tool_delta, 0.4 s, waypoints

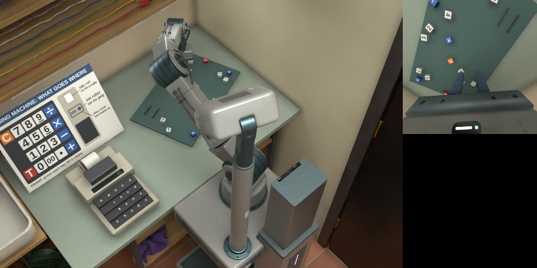R -133 1564 1384, 0 100 -1, -100 0 -8, 28. Base. Camera 1674, -2 82 57, 100 3 0

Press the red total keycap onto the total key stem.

R395401529500499516500 B500500500
